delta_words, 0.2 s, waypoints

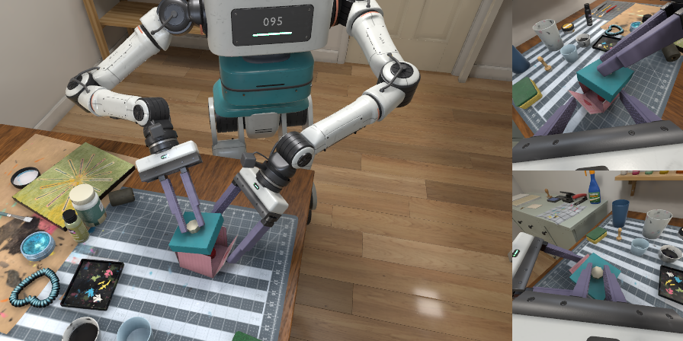R -141 648 463, 35 60 -72, -94 22 -27, 27. L -81 704 463, -61 70 -36, -51 0 86, 104. Base. Camera 767, 0 72 69, 100 1 0

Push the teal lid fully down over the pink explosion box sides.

R right 8 up 1 near 2 tipleft 1 close 27 L left 7 up 1 away 3 tipaway 0 B500500500
